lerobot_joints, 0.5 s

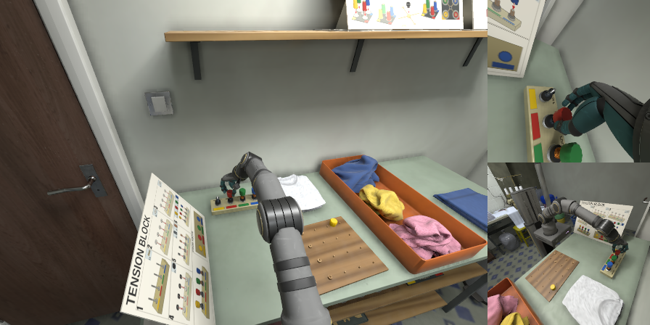R joints 4 54 -3 53 35 49 -60, 673 19 891, 0 -2 -100, 80 60 -1, 29, tips 13 18 105, 21 60 105, 6 61 106. Torso joints 491. Base. Camera 26 135 1482, 80 -22 -56, -27 -96 0
{"j1.pos": 4.1, "j2.pos": 54.2, "j3.pos": -3.0, "j4.pos": 52.8, "j5.pos": 34.6, "j6.pos": 49.3, "j7.pos": -59.8, "grip.pos": 36, "thumb_x.pos": 12.8, "thumb_y.pos": 18.3, "thumb_z.pos": 104.7, "index_x.pos": 20.7, "index_y.pos": 59.7, "index_z.pos": 105.4, "middle_x.pos": 5.8, "middle_y.pos": 60.6, "middle_z.pos": 105.7, "t1.pos": 490.8, "forward.pos": 0.0, "left.pos": 0.0, "turn_left.pos": 0.0}

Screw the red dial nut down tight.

{"j1.pos": 7.0, "j2.pos": 58.0, "j3.pos": 0.0, "j4.pos": 46.0, "j5.pos": 34.7, "j6.pos": 56.0, "j7.pos": -66.1, "grip.pos": 36, "thumb_x.pos": 12.8, "thumb_y.pos": 19.0, "thumb_z.pos": 104.7, "index_x.pos": 19.7, "index_y.pos": 59.7, "index_z.pos": 105.4, "middle_x.pos": 5.8, "middle_y.pos": 59.7, "middle_z.pos": 105.7, "t1.pos": 490.8, "forward.pos": 0.0, "left.pos": 0.0, "turn_left.pos": 0.0}
